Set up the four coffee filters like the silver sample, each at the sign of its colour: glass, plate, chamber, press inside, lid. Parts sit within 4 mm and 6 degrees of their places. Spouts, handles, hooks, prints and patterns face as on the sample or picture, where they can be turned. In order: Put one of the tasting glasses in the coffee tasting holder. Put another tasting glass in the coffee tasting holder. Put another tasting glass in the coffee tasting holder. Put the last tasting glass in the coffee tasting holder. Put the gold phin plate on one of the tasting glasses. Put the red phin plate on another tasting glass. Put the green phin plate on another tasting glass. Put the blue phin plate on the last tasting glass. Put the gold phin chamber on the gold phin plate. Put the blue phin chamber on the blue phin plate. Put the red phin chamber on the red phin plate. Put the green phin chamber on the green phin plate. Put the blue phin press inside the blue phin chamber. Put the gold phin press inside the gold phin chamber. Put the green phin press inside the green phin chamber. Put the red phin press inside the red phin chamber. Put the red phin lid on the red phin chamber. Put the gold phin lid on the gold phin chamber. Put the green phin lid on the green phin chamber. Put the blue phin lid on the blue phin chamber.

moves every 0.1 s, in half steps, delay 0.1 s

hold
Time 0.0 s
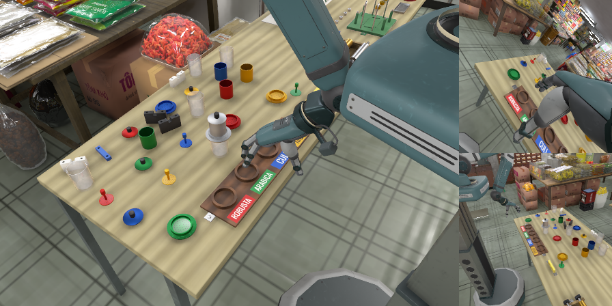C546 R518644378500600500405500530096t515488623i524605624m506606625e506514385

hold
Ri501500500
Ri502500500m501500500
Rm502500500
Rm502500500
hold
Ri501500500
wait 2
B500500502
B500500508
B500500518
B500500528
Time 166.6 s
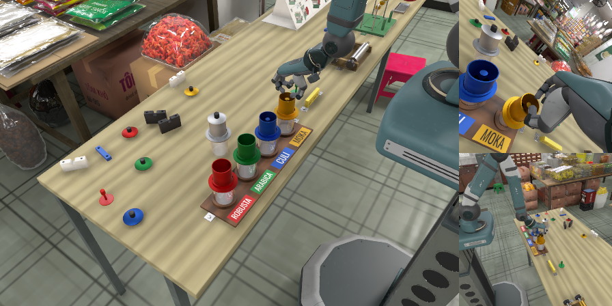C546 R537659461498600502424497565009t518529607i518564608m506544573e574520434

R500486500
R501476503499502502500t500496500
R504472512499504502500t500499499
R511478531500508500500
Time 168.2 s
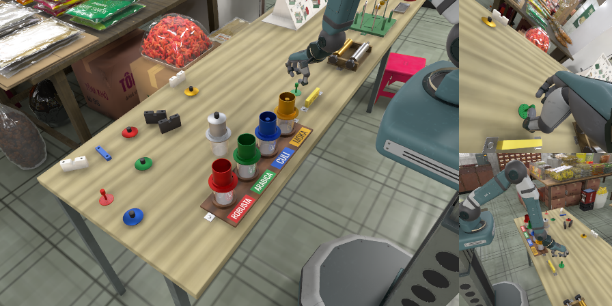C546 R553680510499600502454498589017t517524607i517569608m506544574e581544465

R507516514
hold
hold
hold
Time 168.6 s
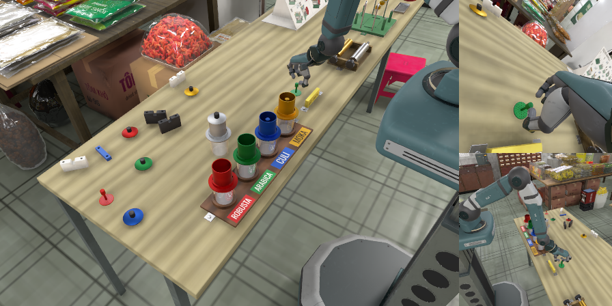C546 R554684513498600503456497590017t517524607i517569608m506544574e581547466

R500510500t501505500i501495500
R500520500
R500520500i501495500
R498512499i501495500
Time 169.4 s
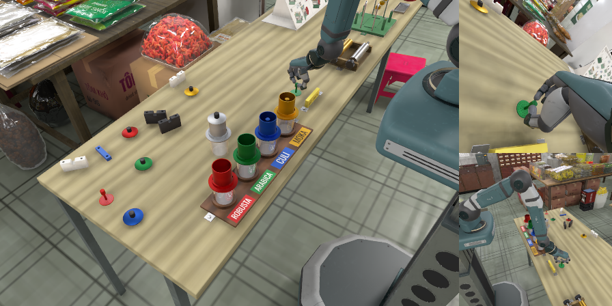C546 R554687513498600503456497589006t518530607i518560608m506544574e580550468

Rt500504500i501494500
Rt500500499i500499499
Rt500501498i500497497m500500499
Rt501502498m500500497
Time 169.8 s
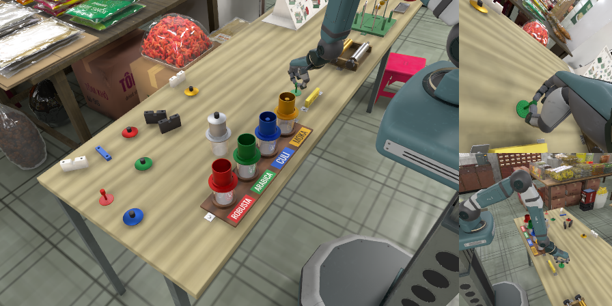C546 R554687513498600503456497589003t517532606i518556608m506544574e580550468

R498496499t501503499
R494476494500498500500m500500497
R483454486498494499500m500500497
R463438468500488500500i501496499m500500497
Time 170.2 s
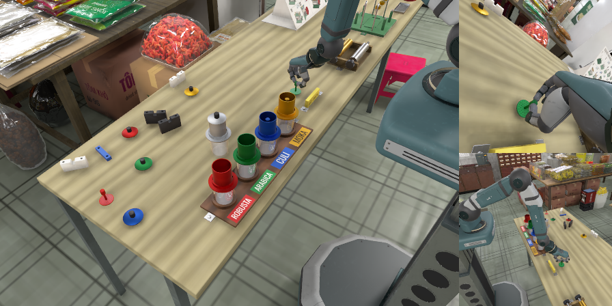C546 R552683512499600503454497589002t518533606i518557608m506544570e580546465

R444434451500484500500m500500497
R431438437500480500500
R427442432500478500500
R427446425500478500500
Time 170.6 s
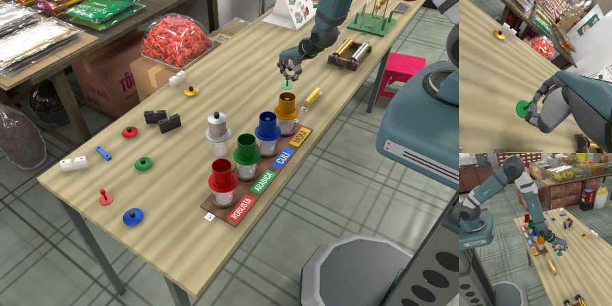C546 R540670500498600503443497582002t518533607i519556608m506544567e576534454

R428448421498476499500
R431452416498476499500
R433454412499476502500
R438456408499476502500
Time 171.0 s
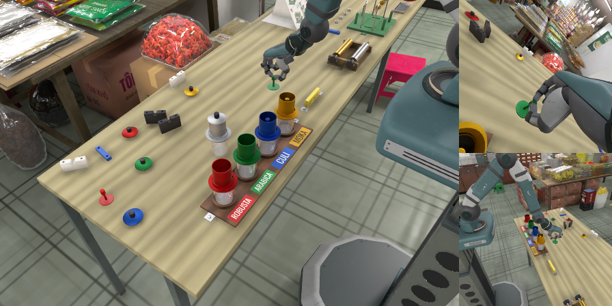C546 R526660484498600503430497571002t518533607i519556608m506544567e573526442

R441458405499476502500
R445460403500476500500
R450462399498474499500
R453464397498474499500
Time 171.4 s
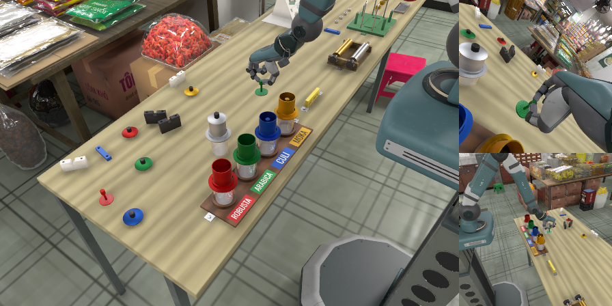C546 R516651465498600502418497557002t518533607i519556608m506544567e572519429

R458466393499474502500
R462470391499474502500
R467474387500472500500
R471480385498472499500
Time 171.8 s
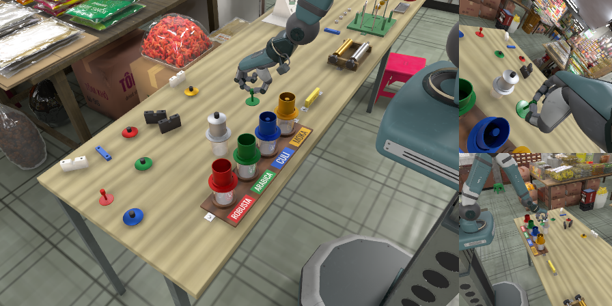C546 R509645444497600502409497541002t518533607i519556608m506544567e574514418

R477486384498472499500
R482498387499474502500
R488510396499476502500
R492524425498482499500
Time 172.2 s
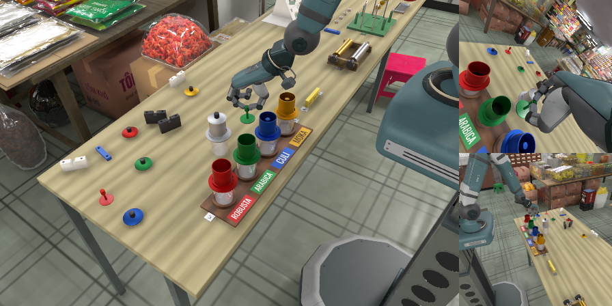C546 R505644422497600501403497523002t518533607i519556608m506544567e573513409

R496530456498490499500
R498522482
hold
hold
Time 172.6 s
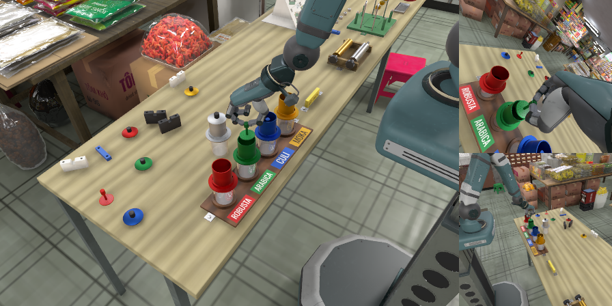C546 R505648416498600501402497519002t518533607i519556608m506544567e569515408

hold
R498506499
R498512499
R500526500
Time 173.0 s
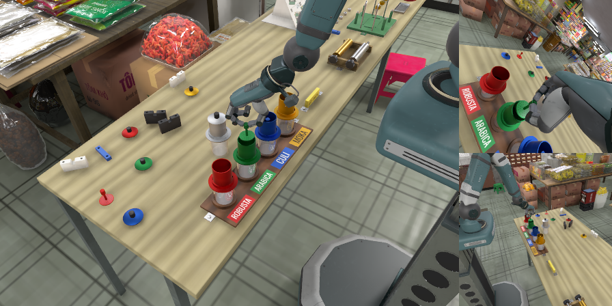C546 R505649416497600500402497519002t518533607i519556608m506544567e568516408

R500536500
R500542500
R500542500
R502534501
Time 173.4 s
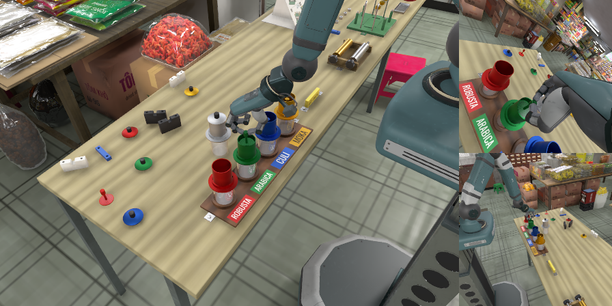C546 R505657416498600500402497519002t518533607i519556608m506544567e561521409

R500522500
R500510500
hold
hold
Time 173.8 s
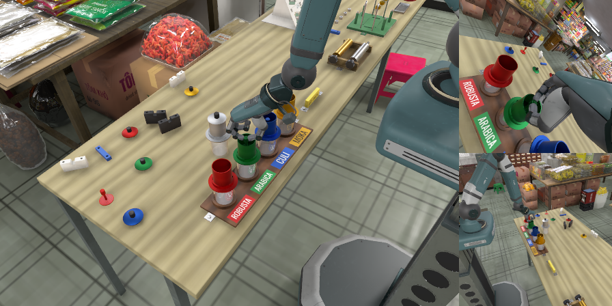C546 R505660416497600500402497519002t518533607i519556608m506544567e558523410

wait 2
Ri500498499
Rt500501500i500499500
R500498500t500498500i500502500
R500496500t500495501i500504499
R500496500t500494500i500508499m500500502
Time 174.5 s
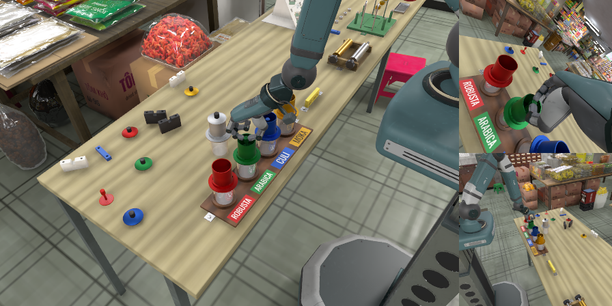C546 R505660416497600500402497519004t518532607i519558609m506544567e558523410

R500494500i499507499m500500504
Rt500500499i499504500m500500505
Rt499502499i499500500m500500505
hold
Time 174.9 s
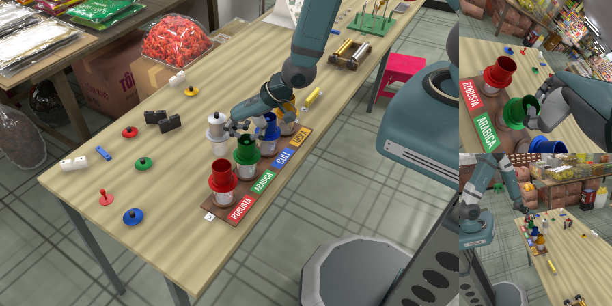C546 R504659416497600500402497519011t518528607i518565608m506544571e559523409

hold
R502488501t499495501i499505500m500500501
R500478500
R489470498502498501500t500496500
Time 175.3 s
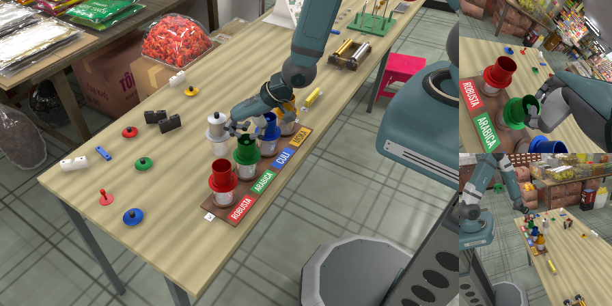C546 R504658416497600500402497519013t517527607i517567608m506544574e561521409

R474474495
R446490491500496500500
R422508484500494500500
R405522477500492500500
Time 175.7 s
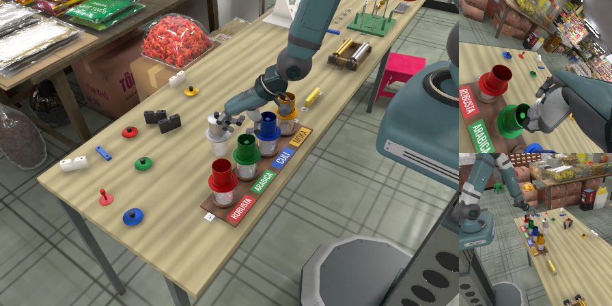C546 R499654415497600501402497517017t517524606i517569608m506544574e562520408

R401530472500490500500
R402534471500490500500
R404534467499490502500
R405534463499492502500
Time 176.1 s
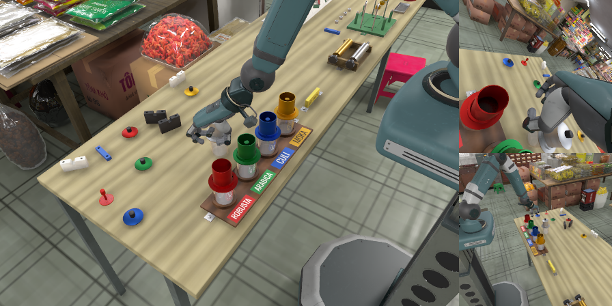C546 R479660410498600501401498511017t517524606i517569608m506544574e551530406

R407536460499492502500
R407538455499490502500
R408540453501490503500
R411540450501490503500
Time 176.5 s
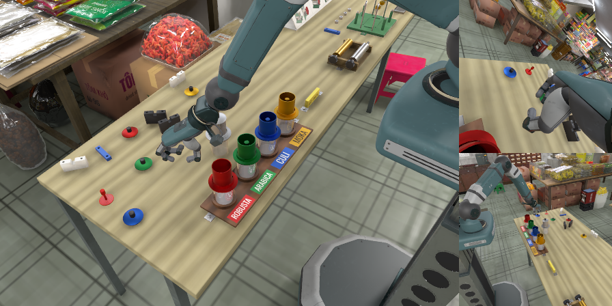C546 R458668401498600500400498504017t517524606i517569608m506544574e539547401

R415538448499492502500
R416538446499492502500
R417540445499490502500
R421538442501490503500
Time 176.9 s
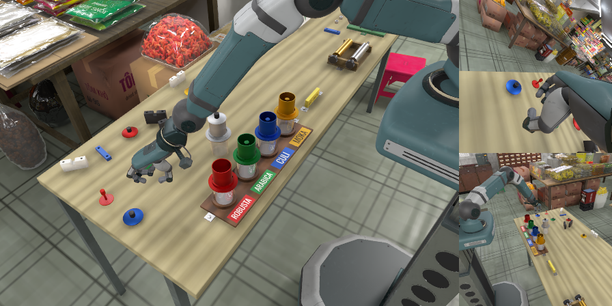C546 R440676390498600500400498497017t517524606i517569608m506544574e532565396

R431534445499492502500
R448526456499494502500
R465518469
R483508486
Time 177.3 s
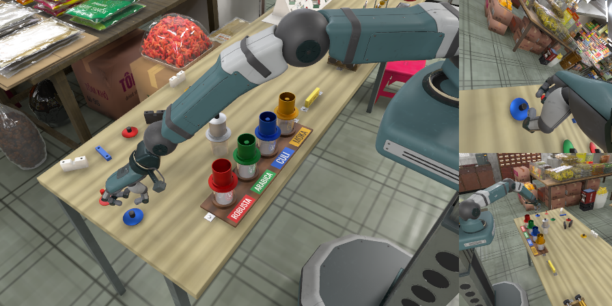C546 R427683380498600500400498492017t517524606i517569608m506544574e530583392

R494504494
hold
hold
B501500500
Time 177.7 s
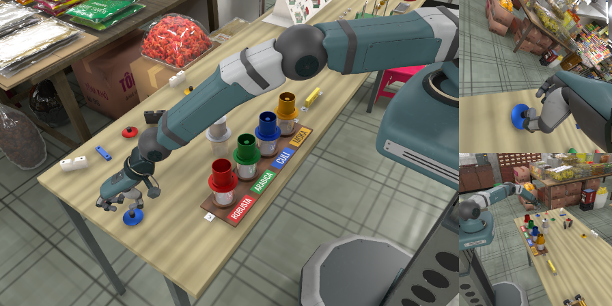C546 R426684379497600500400497492017t517524606i517569608m506544574e530584392

R502498501 B510500500
B525500500
B540500500
B549500500
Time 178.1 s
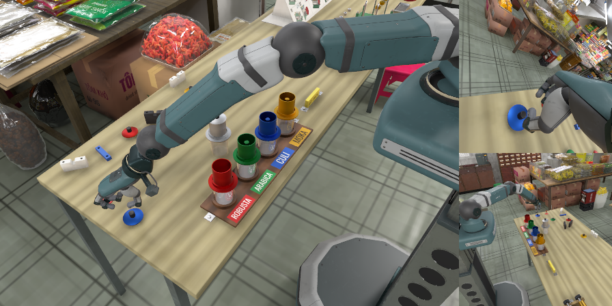C546 R421683383496600500400496492017t517524606i517569608m506544574e523584398

B550500500
B542500500
B528500500
hold
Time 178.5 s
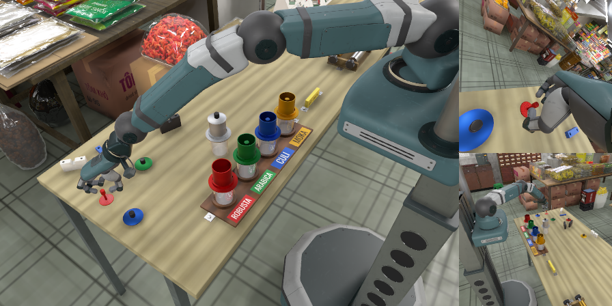C546 R407684396497600499400497492017t517524606i517569608m506544574e510584409

hold
hold
hold
hold
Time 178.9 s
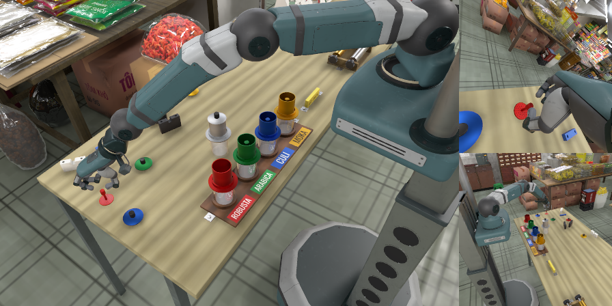C546 R406683396497600500400497492017t517524606i517569608m506544574e510584409

hold
hold
R500510500t501505500i501495500
R500522500
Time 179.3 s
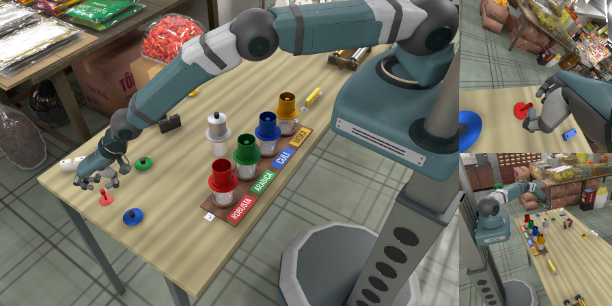C546 R406683397497600500400497492017t517524606i517569608m506544574e510584409

R502522501i501495500
R500510500t500502500i501495500
R500504500i501495500
Rt500502500i500495500
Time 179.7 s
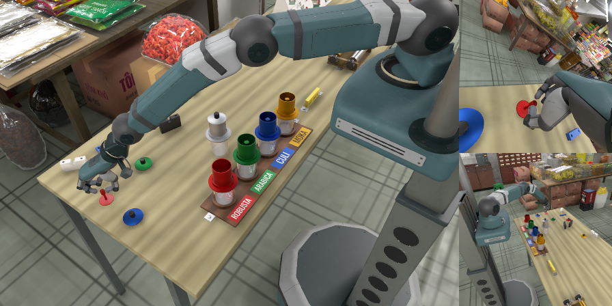C546 R406687397497600500400497492009t518529606i518563608m506544574e510587409

R500500500t500503500i500495500
Rt500504500i500495500
Rt500504500i501495500
Rt500500499i500499499
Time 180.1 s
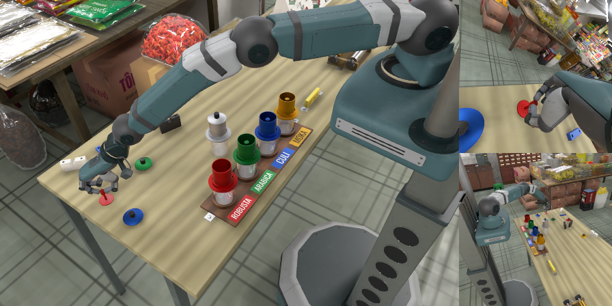C546 R406687397497600500400497492003t518532607i518557609m506544574e510587409

Rt500501499i500498498m500500499
Ri500497497m500500497
R503496499t501503499
R510478499m500500497
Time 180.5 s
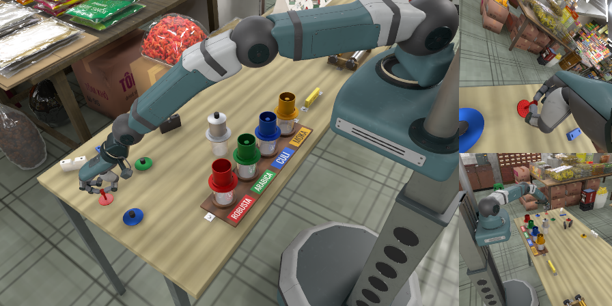C546 R406687397497600500400497492002t518533606i519557608m506544572e510587409

R523458498500498500500t500502499i500497499m500500497
R549444499m500500497
R576440498m500500497
R593444497501498498500
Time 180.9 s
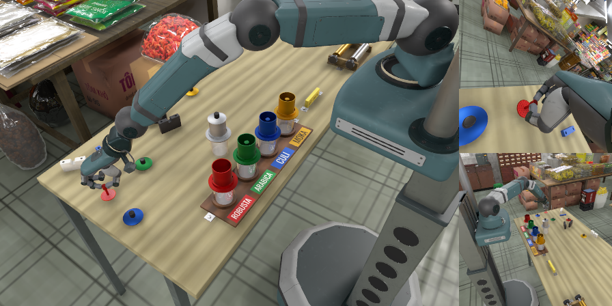C546 R413679396496600500400496491002t518534606i518557608m506544569e512568409

R600450494
R602454496499498497500
R602456496499498497500
R602456496501496498500
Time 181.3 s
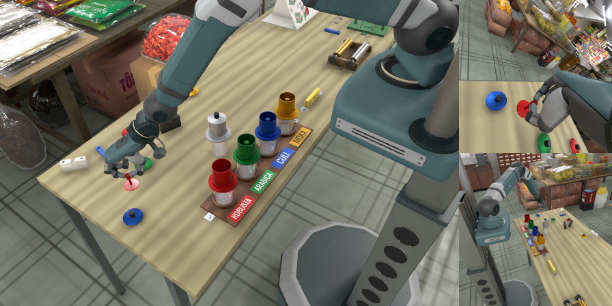C546 R431670396496600500401496490002t518534606i518557608m506544567e518551408

R602456496
R600454494
R600452494499498497500
R597448495499496497500
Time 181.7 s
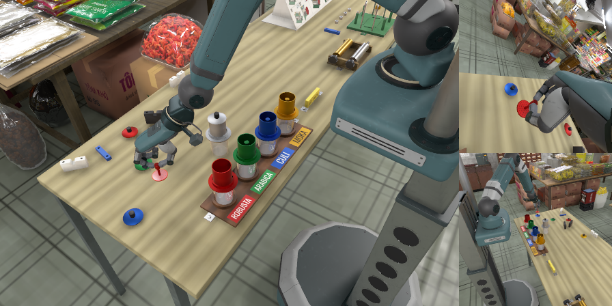C546 R454659395496600500401496488002t518534606i518557608m506544567e531530408

R594444496501496498500
R594442496501496498500
R594446496501496498500
R591466493499496497500
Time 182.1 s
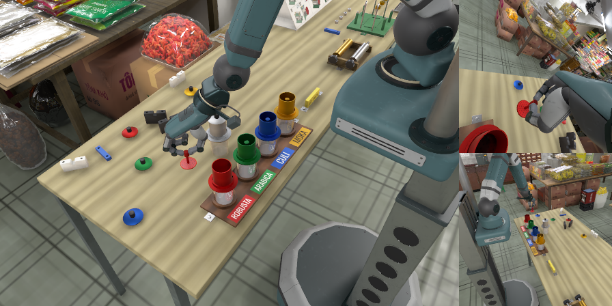C546 R473647394496600500401496485002t518534606i518557608m506544567e546517409

R583490495499496497500
R555512496
R528524497
R511522498
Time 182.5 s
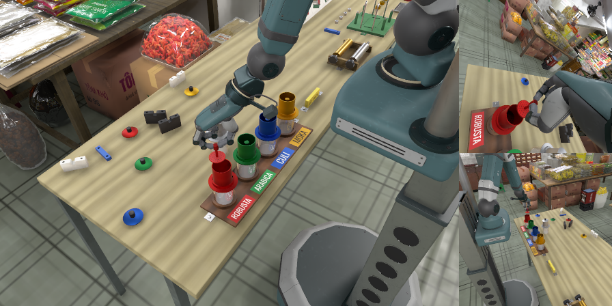C546 R488646394497600500402497483002t518534606i518557608m506544567e551514408

hold
hold
hold
R500504500
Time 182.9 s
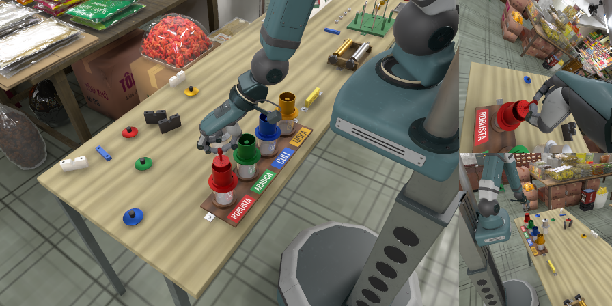C546 R489648393497600499402497483002t518534606i518557608m506544567e550514408

R500512500
R500526500
R500536500
R500544500
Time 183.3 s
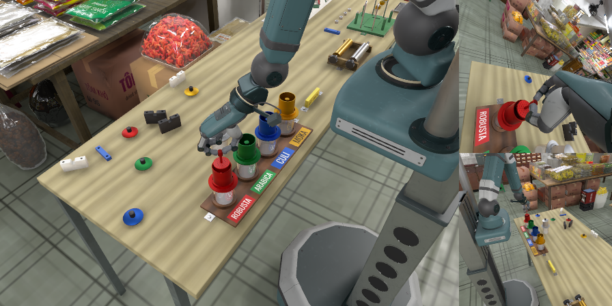C546 R489652393498600499402498483002t518534606i518557608m506544567e546517407

R500542500
R502532501
R502522501
hold
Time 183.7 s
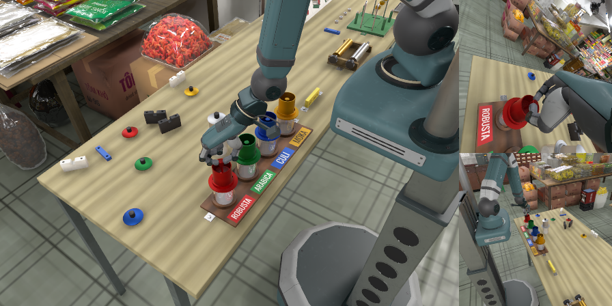C546 R489659393498600499402498483002t518534606i518557608m506544567e540522406

hold
hold
Rm500500499
Rt500501500i500499500
R500498500t500499500i500501500m500500501
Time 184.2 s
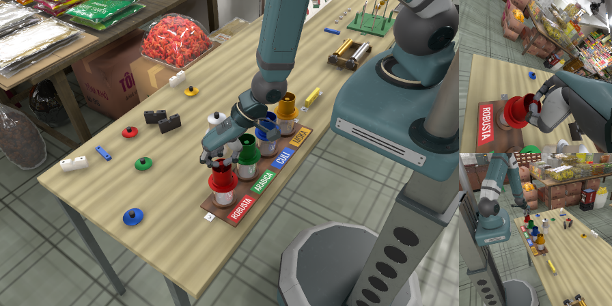C546 R489660393498600499402497483002t518534606i518557608m506544567e539523406

Rt500496501i500503500m500500501
R500496500t500495500i500505499
R500494500t500495501
Rt500499500i499504500m500500502
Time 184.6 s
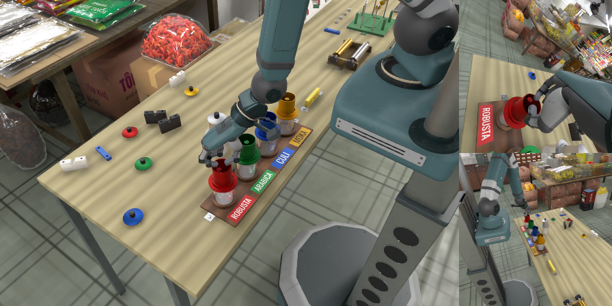C546 R488659393497600499402497483009t518529607i518562608m506544567e540522406

Rm500500504
Rm500500505
Rm500500504
R500498500t499495499i499506499
